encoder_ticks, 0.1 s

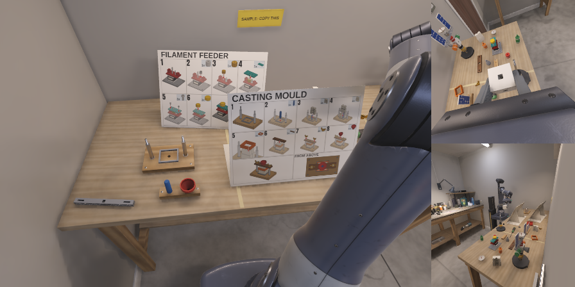R joints 39 26 67 140 -54 62, 444 -464 1186, 9 -75 -65, -100 -8 -5, 44. Torso joints 484. Base. Head -5 47. Camera 20 145 1510, 68 -6 -73, -9 -100 0
2495,2346,2807,3642,1428,2748,44,484,0,0,2048,1991,2583

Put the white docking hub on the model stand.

2516,2349,2832,3638,1420,2751,34,485,0,0,2048,1992,2583
